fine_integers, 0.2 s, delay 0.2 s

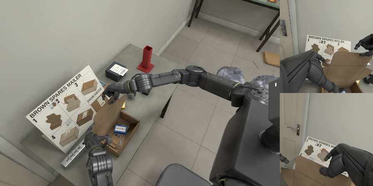R 634 21 303, 22 51 -83, 97 2 26, 12, tips 13 22 104, 13 57 105, 5 37 62, -9 34 55, -18 33 50. L 581 151 251, 16 -77 -62, -98 -21 0, 51, tips 12 4 105, 12 -83 106, 5 -36 62, -8 -34 56, -18 -33 50. Base. Camera 296 366 975, 27 -55 -79, -85 -52 7
63404,2099,30338,-19160,-20961,-8047,1202,1257,2231,10436,1270,5699,10542,541,3688,6209,-874,3355,5541,-1806,3262,5010,58107,15137,25125,18786,-15208,9099,5129,1220,440,10479,1234,-8260,10561,541,-3638,6199,-788,-3390,5562,-1780,-3291,4999,0,0,0

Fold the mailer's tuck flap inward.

63375,2066,27985,-19156,-20944,-8063,316,1264,2828,10438,1372,4820,10553,539,3688,6217,-880,3353,5550,-1759,3253,5044,58076,15144,25144,18784,-15201,9095,5093,1225,434,10481,1238,-8258,10563,542,-3639,6208,-790,-3392,5489,-1766,-3301,4998,5,18,0
